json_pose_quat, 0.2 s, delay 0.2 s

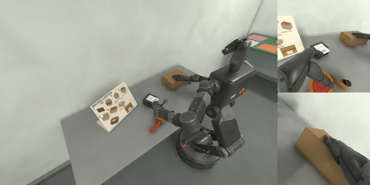R 499 -21 851, 39 17 -90, 85 31 43, 29, tips 55 104 74, 27 143 98, 4 154 102, -18 145 98, -40 123 85. L 254 424 940, 8 -63 -78, -100 -6 -6, 96, tips 15 13 123, 21 -106 124, 4 -107 125, -13 -106 121, -29 -105 102. Base. Camera -394 950 1876, 67 -32 -67, -50 -86 -8
{"right": {"position": [0.499, -0.021, 0.851], "rotation": [0.115, 0.557, 0.801, 0.186], "gripper": 0.029, "thumb": [0.055, 0.104, 0.074], "index": [0.027, 0.143, 0.098], "middle": [0.004, 0.154, 0.102], "ring": [-0.018, 0.145, 0.098], "little": [-0.040, 0.123, 0.085]}, "left": {"position": [0.254, 0.424, 0.940], "rotation": [0.209, 0.681, -0.651, 0.262], "gripper": 0.096, "thumb": [0.015, 0.013, 0.123], "index": [0.021, -0.106, 0.124], "middle": [0.004, -0.107, 0.125], "ring": [-0.013, -0.106, 0.121], "little": [-0.029, -0.105, 0.102]}, "base": [0.000, 0.000, 0.000]}

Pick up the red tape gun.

{"right": {"position": [0.497, -0.021, 0.847], "rotation": [0.110, 0.557, 0.803, 0.178], "gripper": 0.027, "index": [0.028, 0.145, 0.094], "middle": [0.005, 0.151, 0.105], "ring": [-0.018, 0.144, 0.100]}, "left": {"position": [0.218, 0.433, 0.910], "rotation": [0.230, 0.715, -0.600, 0.275], "thumb": [0.015, 0.012, 0.124], "index": [0.021, -0.105, 0.124], "middle": [0.004, -0.106, 0.125], "little": [-0.028, -0.104, 0.103]}}
